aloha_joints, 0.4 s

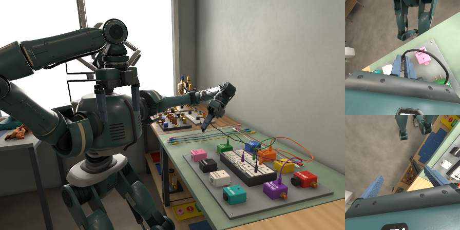R joints 156 45 -110 107 -38 105 -119, 300 -189 367, 0 0 -100, 0 100 0, 110. L joints 79 75 -63 107 133 -100 48, 338 269 190, -30 -57 -76, -19 82 -54, 10. Torso joints 295. Base. Camera 750 -601 519, -54 80 -27, 83 55 -3
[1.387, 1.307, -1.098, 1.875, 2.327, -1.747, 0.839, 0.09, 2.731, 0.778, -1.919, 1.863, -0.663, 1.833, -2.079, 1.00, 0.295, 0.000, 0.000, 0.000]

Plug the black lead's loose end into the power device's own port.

[1.391, 1.244, -1.216, 1.806, 2.314, -1.501, 1.637, 0.00, 2.731, 0.777, -1.919, 1.860, -0.662, 1.834, -2.079, 1.00, 0.294, 0.000, 0.000, 0.000]
